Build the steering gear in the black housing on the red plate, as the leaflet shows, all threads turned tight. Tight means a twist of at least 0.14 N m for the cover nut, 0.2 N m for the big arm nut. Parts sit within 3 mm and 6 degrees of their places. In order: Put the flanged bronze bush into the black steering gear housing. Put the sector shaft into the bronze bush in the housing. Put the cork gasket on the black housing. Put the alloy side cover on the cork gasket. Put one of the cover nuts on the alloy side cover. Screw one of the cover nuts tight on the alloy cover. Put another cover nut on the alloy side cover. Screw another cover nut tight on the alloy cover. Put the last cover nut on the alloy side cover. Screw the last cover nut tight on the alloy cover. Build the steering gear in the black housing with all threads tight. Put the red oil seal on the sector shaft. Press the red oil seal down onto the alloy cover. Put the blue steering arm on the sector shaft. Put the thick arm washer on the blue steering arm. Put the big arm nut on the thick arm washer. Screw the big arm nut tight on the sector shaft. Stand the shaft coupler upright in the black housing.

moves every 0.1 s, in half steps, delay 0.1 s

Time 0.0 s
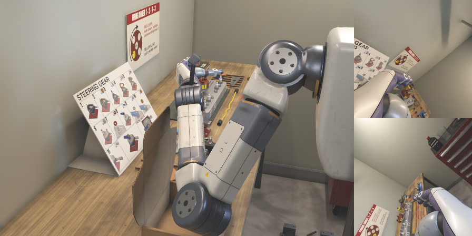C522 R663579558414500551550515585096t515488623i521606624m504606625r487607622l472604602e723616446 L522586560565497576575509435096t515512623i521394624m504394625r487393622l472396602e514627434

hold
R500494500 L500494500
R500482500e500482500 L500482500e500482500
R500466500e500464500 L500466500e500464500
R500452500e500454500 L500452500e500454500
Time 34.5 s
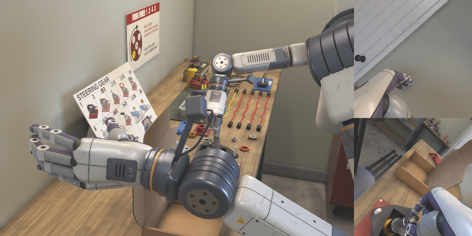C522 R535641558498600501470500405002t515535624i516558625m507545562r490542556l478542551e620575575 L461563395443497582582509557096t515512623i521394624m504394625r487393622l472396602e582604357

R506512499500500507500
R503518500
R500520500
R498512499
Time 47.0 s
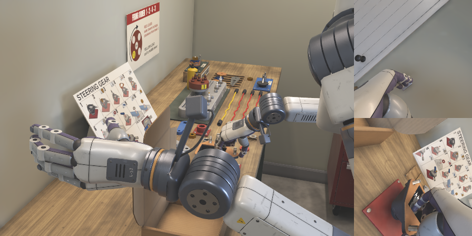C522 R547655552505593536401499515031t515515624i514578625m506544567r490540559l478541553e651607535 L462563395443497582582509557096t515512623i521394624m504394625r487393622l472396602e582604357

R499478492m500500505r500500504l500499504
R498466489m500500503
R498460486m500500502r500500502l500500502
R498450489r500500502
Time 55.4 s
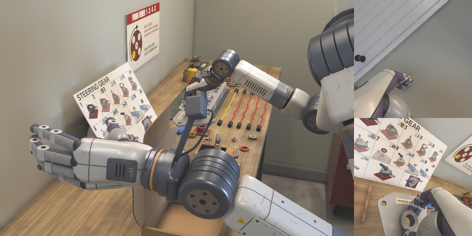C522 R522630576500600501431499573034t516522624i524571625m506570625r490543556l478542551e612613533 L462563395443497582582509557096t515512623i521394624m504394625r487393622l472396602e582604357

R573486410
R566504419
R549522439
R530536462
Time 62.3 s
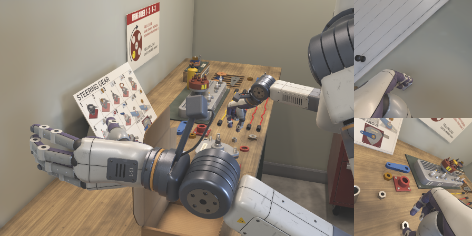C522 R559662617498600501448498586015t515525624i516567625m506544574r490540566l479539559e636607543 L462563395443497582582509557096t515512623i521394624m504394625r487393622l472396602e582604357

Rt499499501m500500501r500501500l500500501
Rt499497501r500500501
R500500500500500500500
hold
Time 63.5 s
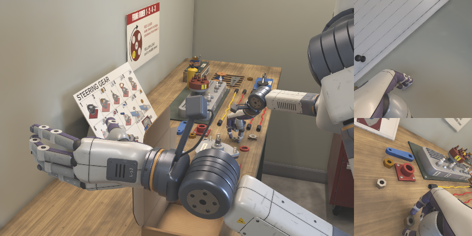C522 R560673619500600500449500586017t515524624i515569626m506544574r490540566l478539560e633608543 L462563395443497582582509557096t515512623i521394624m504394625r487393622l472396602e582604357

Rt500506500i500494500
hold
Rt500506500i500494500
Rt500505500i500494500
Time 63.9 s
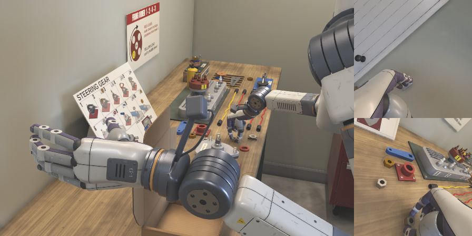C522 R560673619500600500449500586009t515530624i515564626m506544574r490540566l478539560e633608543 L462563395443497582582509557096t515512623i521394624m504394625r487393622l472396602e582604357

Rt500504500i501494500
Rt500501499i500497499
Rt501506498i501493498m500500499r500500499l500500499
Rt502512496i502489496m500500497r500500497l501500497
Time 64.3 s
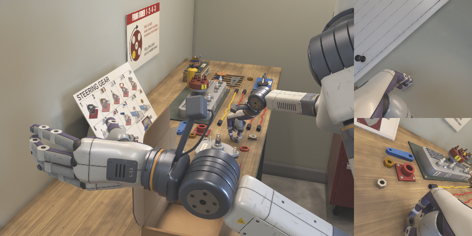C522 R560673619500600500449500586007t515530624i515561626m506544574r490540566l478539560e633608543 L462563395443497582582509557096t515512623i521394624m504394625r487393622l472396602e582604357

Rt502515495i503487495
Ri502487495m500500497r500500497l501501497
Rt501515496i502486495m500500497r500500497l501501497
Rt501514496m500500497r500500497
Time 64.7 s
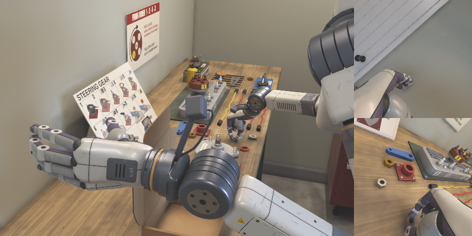C522 R560673619500600500449500586006t515532624i516560625m506544571r490540562l479540556e633608543 L462563395443497582582509557096t515512623i521394624m504394625r487393622l472396602e582604357

Rm500500497r500500497l500500498
Rm500500497r500500497l500500498
R500490500
R500472500m500500497r500501497l500501498
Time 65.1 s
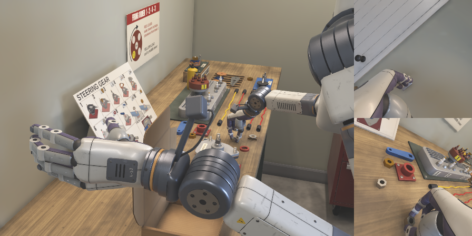C522 R560673619500600500449500586006t515532624i516560625m506544567r491540559l479540553e633608543 L462563395443497582582509557096t515512623i521394624m504394625r487393622l472396602e582604357

R499452492500496500500
R496436478500488500500t502514496m500500497
R494434461500478500500r499501499l500501499
R492442450500468500500
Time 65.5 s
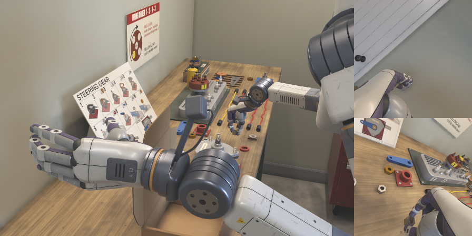C522 R560661615500600500442500582006t515532624i516560625m506544564r490541557l479541552e639606544 L462563395443497582582509557096t515512623i521394624m504394625r487393622l472396602e582604357

R490452439498462499500m500501499r499501499
R489458433498462499500
R489462430500462500500
R487468429500462500500
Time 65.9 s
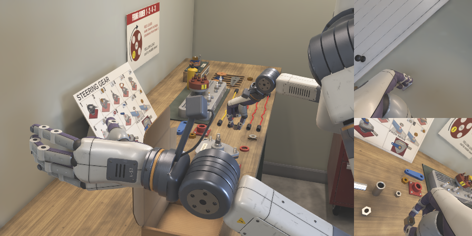C522 R558652601500600501423500564006t515532624i516560625m506545563r490542556l478542551e648602545 L462563395443497582582509557096t515512623i521394624m504394625r487393622l472396602e582604357

R487472426499462502500
R487474426497462500500
R490476426497462500500
R488478425500462500500
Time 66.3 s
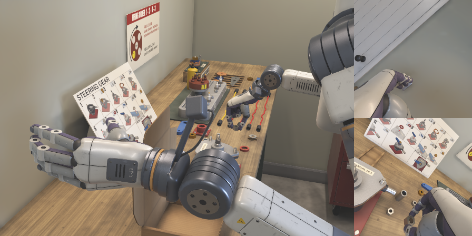C522 R555647586500600500409500541006t515532624i516560625m506545563r490542556l478542551e654598547 L462563395443497582582509557096t515512623i521394624m504394625r487393622l472396602e582604357

R488482425500462500500
R486484423498462499500
R486486423498462499500
R486490423499462502500
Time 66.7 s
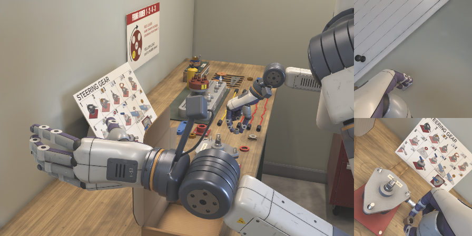C522 R553643570501600500401501515006t515532624i516560625m506545563r490542556l478542551e657595550 L462563395443497582582509557096t515512623i521394624m504394625r487393622l472396602e582604357

R488494425499466502500
R486498423499474502500
R489506437498484499500
R494516461
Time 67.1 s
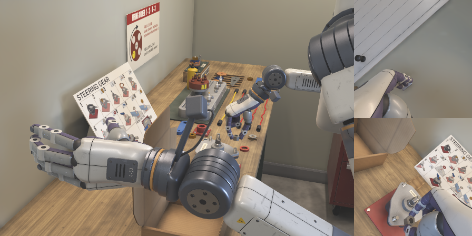C522 R550643555500600500400500495006t515532624i516560625m506545563r490542556l478542551e656596550 L462563395443497582582509557096t515512623i521394624m504394625r487393622l472396602e582604357

R499518484500498500500
R501512496
hold
hold
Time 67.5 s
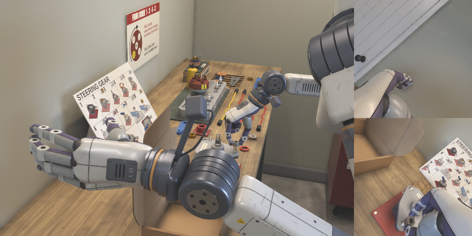C522 R550645553500600500400500494006t515532624i516560625m506545563r490542556l478542551e656597549 L462563395443497582582509557096t515512623i521394624m504394625r487393622l472396602e582604357

hold
R499510502t503516495i502484494r500501500
R498520503t503518494i502483494
R499524502i503482494
R499522502500504500500
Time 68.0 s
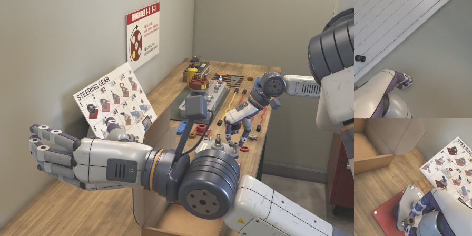C522 R550648554500600500400500495006t516532624i516560625m506545563r490542556l478542551e655597548 L462563395443497582582509557096t515512623i521394624m504394625r487393622l472396602e582604357

R500514500500522500500
R500506500500548500500i502482493
R498504499500580500500
R498504499500604500500
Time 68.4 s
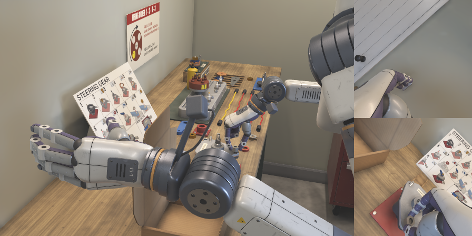C522 R550650554500600500401500517006t516531624i516560625m506545563r490543556l478542551e655605536 L462563395443497582582509557096t515512623i521394624m504394625r487393622l472396602e582604357

R500502500500616500500
R500504500500620497500e415566355
R498504499500620497500e412540417
R498504499501616498500e420520481
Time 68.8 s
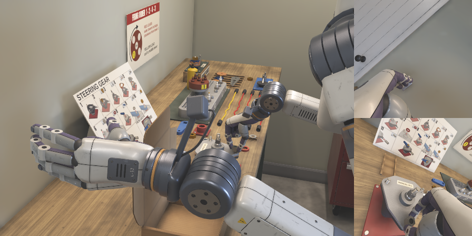C522 R550650554500600499443501582006t515531624i516560625m506545563r490543556l478542551e641618510 L462563395443497582582509557096t515512623i521394624m504394625r487393622l472396602e582604357

R500502500501598498500e432510515
R500502500501572498500e446506520
R498502499501540498500
R498502499
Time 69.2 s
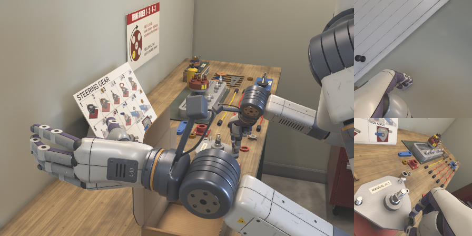C522 R550650554500600500500500600006t514531624i516560625m506545563r490543556l478542551e630619513 L462563395443497582582509557096t515512623i521394624m504394625r487393622l472396602e582604357

hold
hold
R500502500501502508500t503515496i502487496
R501502498504496515500t501505499i501496499
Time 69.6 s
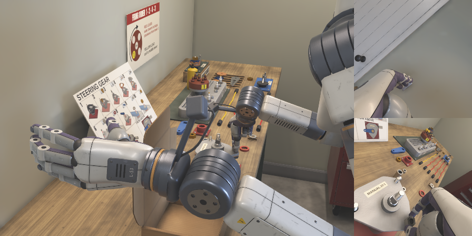C522 R550650554500600500503500600006t514531624i516560625m506545563r490543556l478542551e631619512 L462563395443497582582509557096t515512623i521394624m504394625r487393622l472396602e582604357

R501502498506470512500t500499500i500501500e558488522
R500502500506440505500t500497500i499503500
R500500503506412499500t500494500i499504500
R500498503507394497500t500496500e600434614
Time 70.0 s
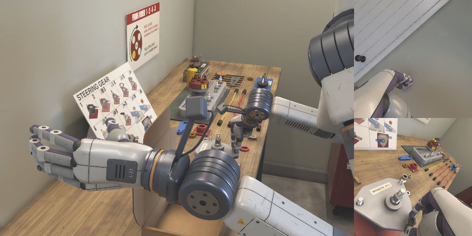C522 R550650553493600503476496597010t514529624i515563626m506545563r490543556l478542551e644615521 L462563395443497582582509557096t515512623i521394624m504394625r487393622l472396602e582604357

R502496501507384497500
R501496498507384497500
R500498497507380497500t500501500i500501499m500500502r500499502l500499501e541368655
R498498499507384500500m500498504l500498504
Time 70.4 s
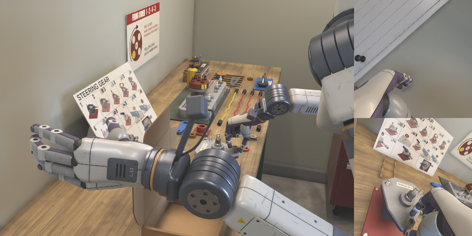C522 R550650553494600503414493550014t514526624i515566626m506545563r490543556l478542551e658595550 L462563395443497582582509557096t515512623i521394624m504394625r487393622l472396602e582604357

R500498503506400499500t501500500i500501500m500497506r500498506l500499503
R502498504504416498500i500501500m500500505r500499504l501499505
R502498504504424498500m500500504
R502498504504430501500m500499503r500500502l500500503
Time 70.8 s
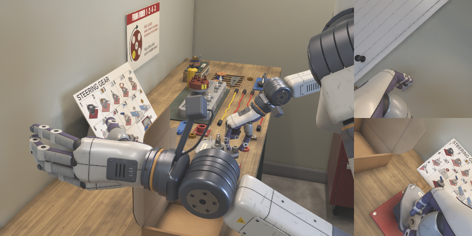C522 R550650553494600503402494484014t515526624i515567625m507543569r490541562l478540556e652573570 L462563395443497582582509557096t515512623i521394624m504394625r487393622l472396602e582604357

R500498503504434501500m500499503r500500502l500500502
R500498503503436500500m500500502r500500502l500500502
R497498500504428498500m500501502r500500502
R498498499507410497500r500500502
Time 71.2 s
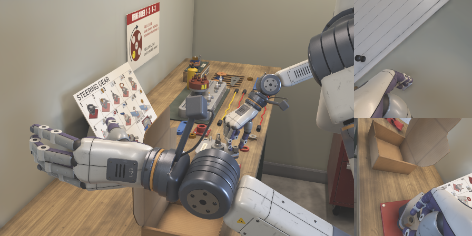C522 R551650554493600503419496441014t515526624i515567625m507542572r490541564l478540559e645571574 L462563395443497582582509557096t515512623i521394624m504394625r487393622l472396602e582604357

R498498499507392497500m500501502l501499501
R498498499507382497500r500500501
R498500499508382496500e402522503
R498500499510382497500
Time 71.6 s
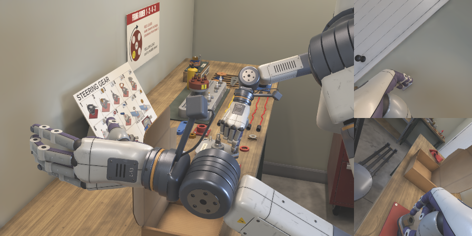C522 R550649554492600502481501402014t515526624i515567625m507543574r490540566l479539560e629577574 L462563395443497582582509557096t515512623i521394624m504394625r487393622l472396602e582604357

R500500500510382497500
R500502500511382495500e405498498
R500502500511388495500t500504500i500496500
R500502503511402495500
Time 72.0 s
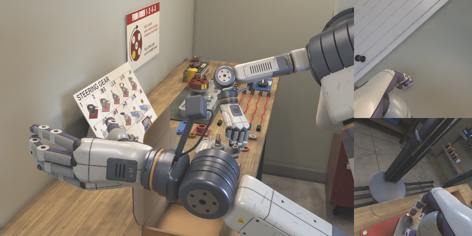C522 R550650553492600502559506419014t515526624i515567625m507543574r490540566l479539560e611577573 L462563395443497582582509557096t515512623i521394624m504394625r487393622l472396602e582604357

R502502501508424496500t500504500i500496500
R500500500504458498500t500503500i501496500
R500500500501492498500t500503500i501496500
R502500501500530500500t500503500i500501500
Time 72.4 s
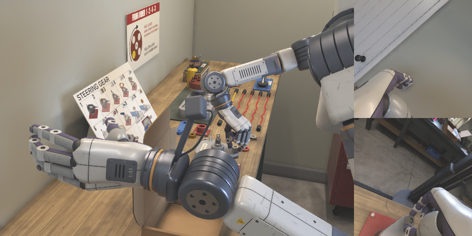C522 R550650553492600502588508453008t515531624i515563626m507543574r490540566l479539560e605576572 L462563395443497582582509557096t515512623i521394624m504394625r487393622l472396602e582604357

R502502501496558502500t500501500i500498500e530500507
R502502501493584503500t501510497i501489496m500500498r500500499l500501498
R500500500492598504500t502518494i503480493m500500497r500500497l500500497
R500500500492604504500t503523491i504476490m500500497l501500497
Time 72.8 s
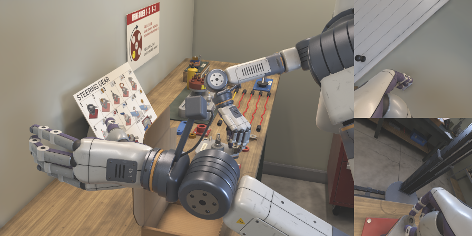C522 R550650553493600503559506419006t514532624i515562625m507544573r490540565l479539559e614577574 L462563395443497582582509557096t515512623i521394624m504394625r487393622l472396602e582604357

R500500500492606504500m500500497r500500497l501500497
R500498500490608503500m500500497r500500497e586486503
R500498500490608503500i504477491m500500497l500500498
R500498500492606504500m500500497r500500497l500500498
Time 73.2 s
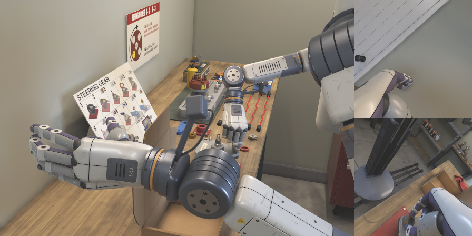C522 R550650554493600502488502401005t515533624i515561625m507544569r490540561l479539555e631575575 L462563395443497582582509557096t515512623i521394624m504394625r487393622l472396602e582604357

R500498500492602504500
R500498500493594503500m500500497r500501497l500501498
R500500500495586504500
R500500500495578504500m500500497r500501498l500501498
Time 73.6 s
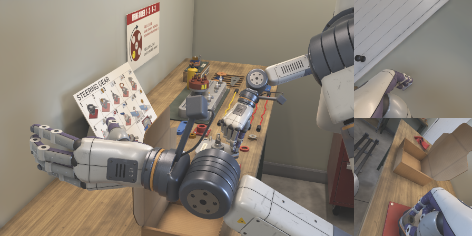C522 R550650554494600502428497431004t515534623i515562625m507544566r490541558l479540553e645570574 L462563395443497582582509557096t515512623i521394624m504394625r487393622l472396602e582604357

R500498497495574504500e542506483
R498498496493570503500e547540462
R498498496493572503500m499501498r500501499l500501499e548564444
R498498499495578504500
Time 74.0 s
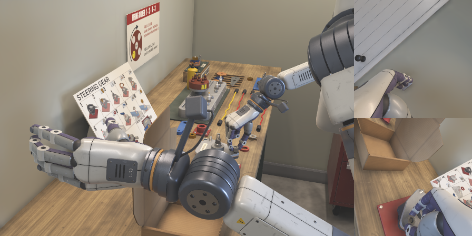C522 R550650554493600502403494476005t515533623i515561625m507544564r490541557l478541552e654576568 L462563395443497582582509557096t515512623i521394624m504394625r487393622l472396602e582604357

R497498498495584504500
R497498498495592504500t504521492r499501499
R497498500493598503500
R499498502493592503500
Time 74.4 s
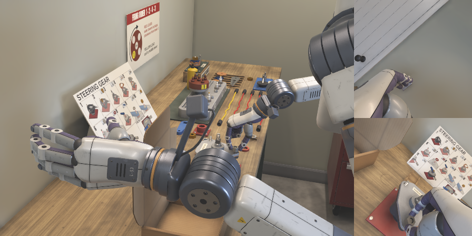C522 R550650553492600502407492535005t514533623i516561625m506545562r490542556l478541551e659596548 L462563395443497582582509557096t515512623i521394624m504394625r487393622l472396602e582604357

R499498502496576502500
R499498502498546499500
hold
hold
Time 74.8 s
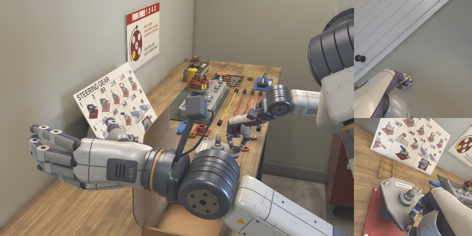C522 R550650554493600502431493572005t515533624i516561625m506545562r490543556l478542551e655606533 L462563395443497582582509557096t515512623i521394624m504394625r487393622l472396602e582604357

hold
R498498499
R498498499503484500500t501512497i501488496
R498498499503458500500t499500500i500499500
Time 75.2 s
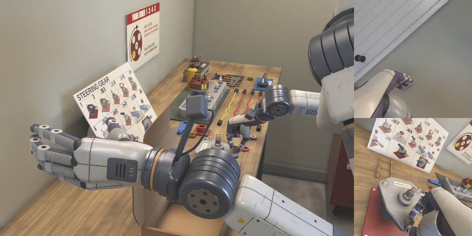C522 R550650554493600502430493571005t515533624i516561625m506545562r490543556l478542551e655606534 L462563395443497582582509557096t515512623i521394624m504394625r487393622l472396602e582604357

R498498499504428498500t500498500i500502500
R498498499507404497500t500496500i500504500
R500500500507398497500i500504500
R502500501504410498500i500503500
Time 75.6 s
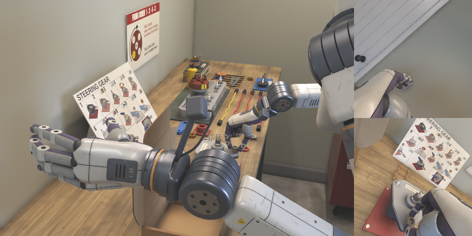C522 R550649553493600503404492525011t516529624i515564625m506545562r490543556l478542551e658587557 L462563395443497582582509557096t515512623i521394624m504394625r487393622l472396602e582604357

R503500502504420498500t500499500
R503500502504426498500
R502500504504430498500
R500500503504432498500i500501500m500499505r500498503l500499501
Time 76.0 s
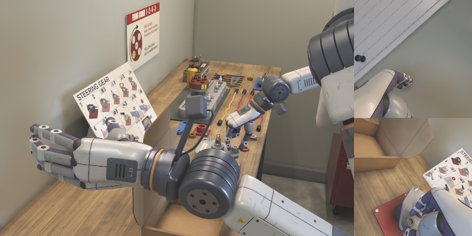C522 R550649553493600503405494470013t516527624i515566625m506545562r490543556l478542551e651572571 L462563395443497582582509557096t515512623i521394624m504394625r487393622l472396602e582604357

R502500501504426498500m500498507r500498506l501498505
R500500500504414498500r500499505l500499504
R498500499506402499500t499499500m500500507r500500503l500499503
R497500498507394497500r500501504l500500502
